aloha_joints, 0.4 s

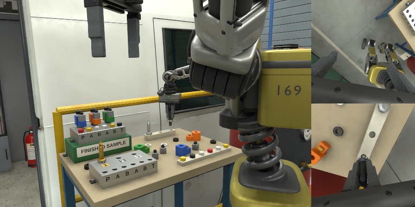R joints 103 80 -118 78 -85 75 -91, 400 -547 107, 0 0 -100, 100 -4 0, 15. L joints 16 129 27 126 -33 96 -136, 225 257 412, 0 0 -100, 0 -100 0, 110. Torso joints 446. Base. Camera 0 643 391, 37 -91 -17, -93 -37 -2
[0.278, 2.252, 0.475, 2.206, -0.573, 1.683, -2.369, 1.00, 1.789, 1.388, -2.056, 1.358, -1.476, 1.314, -1.586, 0.14, 0.446, 0.000, 0.000, 0.000]

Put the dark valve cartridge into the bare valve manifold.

[0.279, 2.252, 0.476, 2.202, -0.572, 1.686, -2.371, 1.00, 1.846, 1.317, -2.077, 1.661, -1.525, 1.327, -1.732, 0.00, 0.445, 0.000, 0.000, 0.000]
